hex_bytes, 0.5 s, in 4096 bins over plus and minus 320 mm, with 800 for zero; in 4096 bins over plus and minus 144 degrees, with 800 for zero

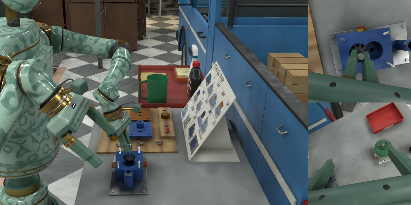R -110 418 719, 68 73 0, -12 12 -99, 110. L -86 684 1147, 34 93 -11, -32 0 -95, 11. Base. Camera 763, 0 40 92, 100 -1 0

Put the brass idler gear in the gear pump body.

80080080080080080000081D7FA7AF800800800C9A800800800
